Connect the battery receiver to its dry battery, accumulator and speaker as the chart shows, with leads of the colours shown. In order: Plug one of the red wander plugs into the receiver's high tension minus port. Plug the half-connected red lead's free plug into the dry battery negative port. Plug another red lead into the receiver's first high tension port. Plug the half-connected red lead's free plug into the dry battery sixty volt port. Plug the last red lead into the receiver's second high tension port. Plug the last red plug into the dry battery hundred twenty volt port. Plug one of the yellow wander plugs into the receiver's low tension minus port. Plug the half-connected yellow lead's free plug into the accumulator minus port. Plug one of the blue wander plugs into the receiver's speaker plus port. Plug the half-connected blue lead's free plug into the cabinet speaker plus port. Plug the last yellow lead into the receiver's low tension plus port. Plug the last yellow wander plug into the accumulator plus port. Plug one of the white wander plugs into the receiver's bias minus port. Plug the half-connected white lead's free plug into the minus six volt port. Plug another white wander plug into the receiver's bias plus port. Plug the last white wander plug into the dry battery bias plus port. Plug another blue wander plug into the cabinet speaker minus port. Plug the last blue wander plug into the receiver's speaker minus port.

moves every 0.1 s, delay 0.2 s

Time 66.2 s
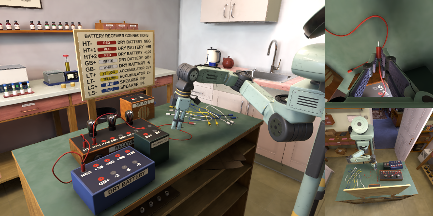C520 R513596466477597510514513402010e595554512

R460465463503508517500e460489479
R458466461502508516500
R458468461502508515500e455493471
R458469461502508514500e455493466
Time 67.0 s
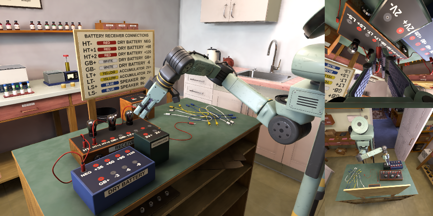C520 R477566432442577526481519404010e560543485

R459464463499507509500e469494448
R461464464499507509500e472497446
R461468465499506508500
R459472464499506507500e479500434
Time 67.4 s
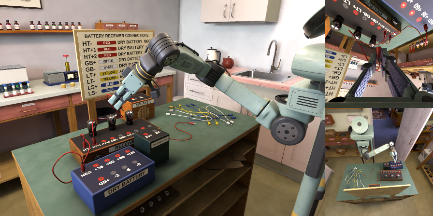C520 R457548413435569532467513406010e546540461

R459485462499506505500
R459500461499506504500
R471519471498507504500
R488541483497507504500
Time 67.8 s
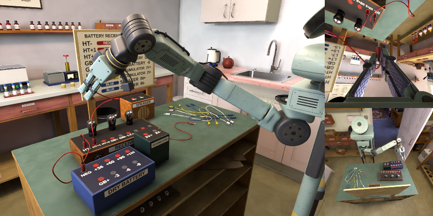C520 R442541398434565537459509409010e539541430

R508550502497507502500
R528546519497508500500e495517550
R537542527496508498500e501509553
R535545526496509496506e502512542
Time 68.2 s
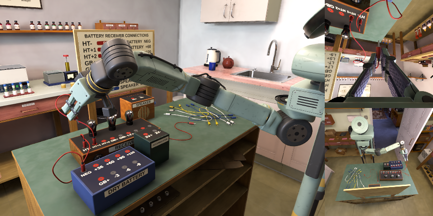C520 R440557393435564541449502414010e535549436

R521549518497508496500e499519526
R508549508498505497500e496521513
R502542502499503498500
R501531500
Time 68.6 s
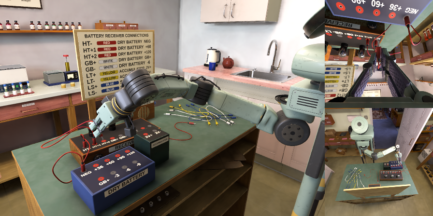C520 R452579402441567545439500420010e535557450

R500518500
hold
hold
hold
